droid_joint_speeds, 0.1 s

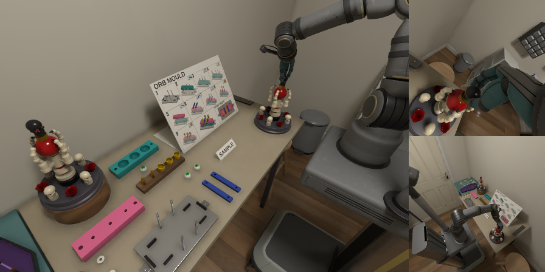R joints 65 17 65 113 -56 74 118, 416 -153 1035, 1 0 -100, -10 -100 0, 21, tips 8 23 104, 21 55 105, 6 58 105. Torso joints 578. Base. Camera 139 694 1400, 49 -59 -64, -76 -64 0

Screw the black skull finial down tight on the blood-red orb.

[0.00, 0.00, 0.00, 0.00, 0.00, 0.00, 0.00, 0.92, -0.049, -0.096, 0.045, 0.005, 0.046, 0.015, 0.002, 0.045, 0.020, 0.000, 0.000, 0.000, 0.00]
